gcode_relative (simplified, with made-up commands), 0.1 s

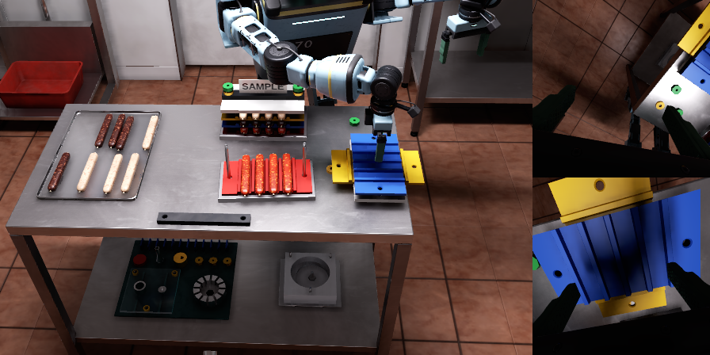R 586 56 128, -1 -1 -100, 96 -28 0, 110. L 452 343 291, 1 0 -100, 7 -100 0, 110. Base. Camera 1788 -500 1228, -71 14 -69, 22 98 -3

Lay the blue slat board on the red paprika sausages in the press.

G4 P0
